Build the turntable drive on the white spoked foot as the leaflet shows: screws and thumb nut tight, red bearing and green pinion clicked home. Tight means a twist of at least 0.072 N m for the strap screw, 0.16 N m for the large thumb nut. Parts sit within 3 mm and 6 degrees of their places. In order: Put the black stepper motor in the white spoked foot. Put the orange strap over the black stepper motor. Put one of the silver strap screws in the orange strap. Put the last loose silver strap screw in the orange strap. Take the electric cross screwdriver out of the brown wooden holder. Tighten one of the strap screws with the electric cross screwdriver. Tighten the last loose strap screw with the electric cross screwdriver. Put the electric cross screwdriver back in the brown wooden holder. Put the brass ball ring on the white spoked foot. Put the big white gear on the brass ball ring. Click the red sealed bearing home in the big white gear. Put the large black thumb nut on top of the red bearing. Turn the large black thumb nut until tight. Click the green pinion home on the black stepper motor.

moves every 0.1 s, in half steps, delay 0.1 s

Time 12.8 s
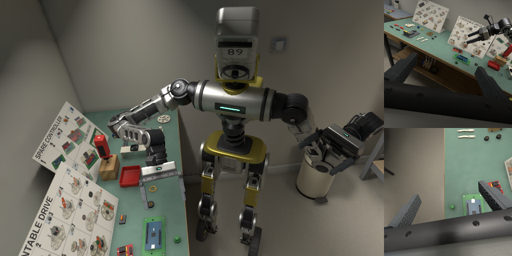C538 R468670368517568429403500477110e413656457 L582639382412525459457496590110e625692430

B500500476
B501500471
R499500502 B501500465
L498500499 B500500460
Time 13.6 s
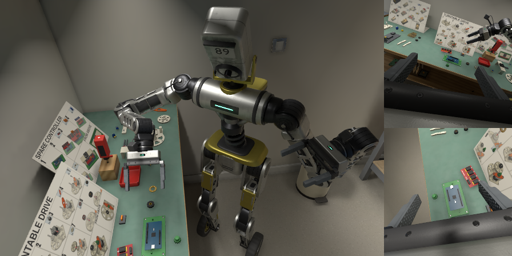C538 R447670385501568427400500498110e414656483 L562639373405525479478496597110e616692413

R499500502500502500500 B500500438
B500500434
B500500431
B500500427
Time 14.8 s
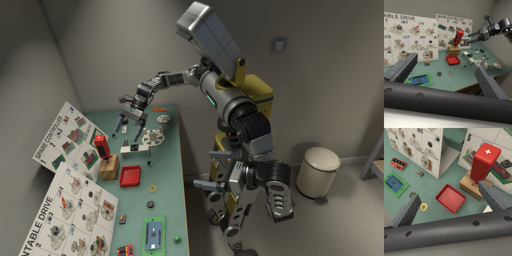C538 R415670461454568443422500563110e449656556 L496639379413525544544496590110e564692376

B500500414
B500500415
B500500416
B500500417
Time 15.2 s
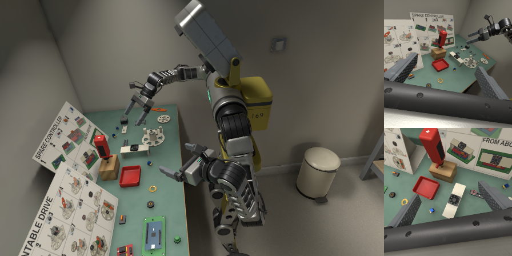C538 R417670493441568457441500581110e475656576 L474639393428525564566496575110e539692372

B500500418
B500500420
B500500422
B500500425
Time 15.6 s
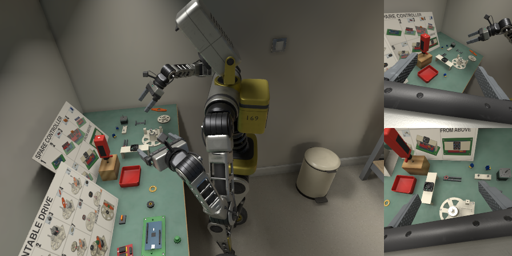C538 R425670518433568471460500592110e503656588 L459639408443525579581496559110e515692375

B500500428
B500500431
B500500434
B500500438
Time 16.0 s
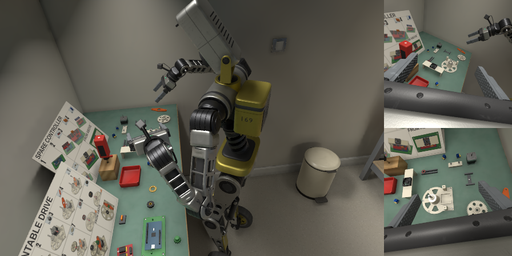C538 R440670544428568488483500599110e531656592 L446639429464525590593496538110e495692382

B500500442
B500500446
B500500450
B500500455
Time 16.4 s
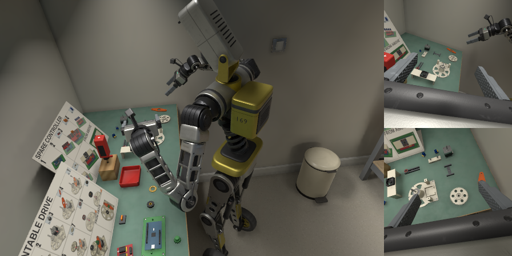C538 R455670560427568501501500600110e553656591 L441639445480525595598496521110e480692391

R498500499 B500500461
B500500466
B500500471
L501500498 B500500476
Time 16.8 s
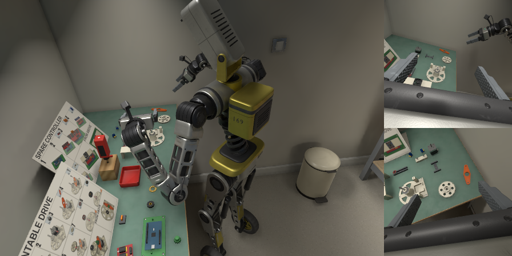C538 R466670568428568509512500599110e568657589 L439639456492525597599496510110e471692398

B500500481
B500500487
R498500499500498500500 L498500499 B500500493
hold
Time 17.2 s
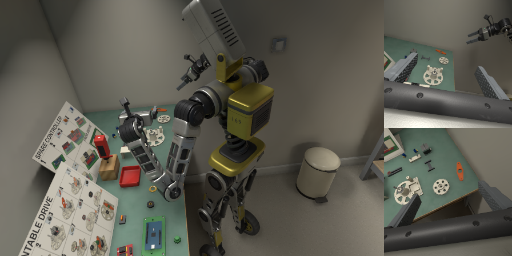C538 R471670572428568513517500599110e575657586 L439639461496525597600496505110e467692402

hold
hold
hold
L485512524496500500460
L470526547491500500500
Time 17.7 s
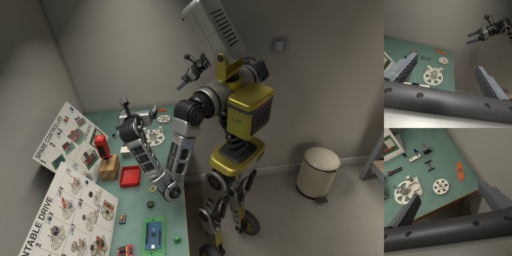C538 R471670572428568512517500599110e575657586 L438639462496525597600496505108e467692403

L460536567488500501500
L452540576487498500500
L449542582484498500500
L449544582484498500500
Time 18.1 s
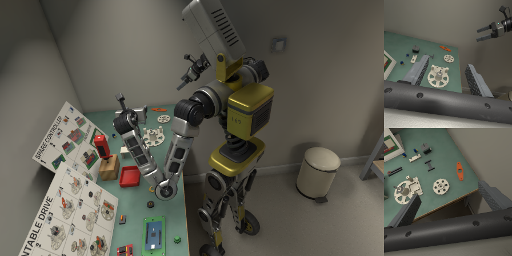C538 R471670572428568512517500599110e575657586 L429647477497534594600496505070e462691403

L448544584484498500500
L448546584484498500500
L448548581484498500500
L449550579486498501500e447480535
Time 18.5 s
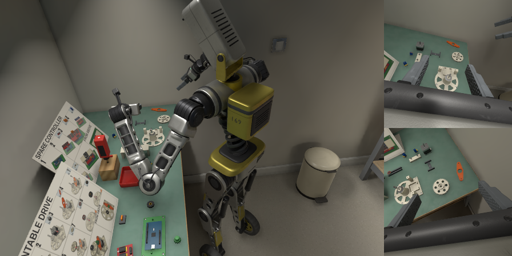C538 R471670572428568512517500599110e575657586 L418657495496545589600497506070e450684404

L451552578486498501500e454486548
L451554578485498499500e458490557
L451556578485498499500
L452560576486498501500
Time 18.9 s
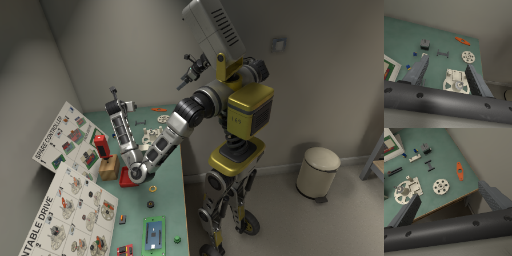C538 R471670572428568512517500599110e575656586 L407668512496555583600497507070e439681414

L453562575486498501500
L454562573487498500500
L454564573487498500500
L454566573486498501500e491496581
